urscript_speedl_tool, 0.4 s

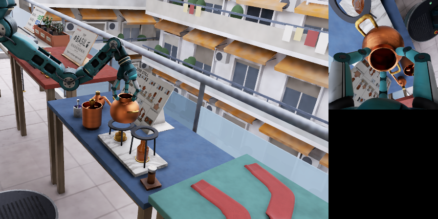R -124 547 1328, 0 100 -1, -90 0 44, 68, tips 0 -42 152, 36 21 152, -37 21 152. Base. Camera 822, 4 41 91, 99 -11 0

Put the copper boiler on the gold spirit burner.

speedl(in_tool([-0.053, 0.069, 0.066, -0.01, 0.01, -0.10]), a=5)
rq_move(163)
set_thumb([0.000, 0.000, 0.000])
set_index([0.000, 0.000, 0.000])
set_middle([0.000, 0.000, 0.000])
set_base([0.000, 0.000, 0.000])
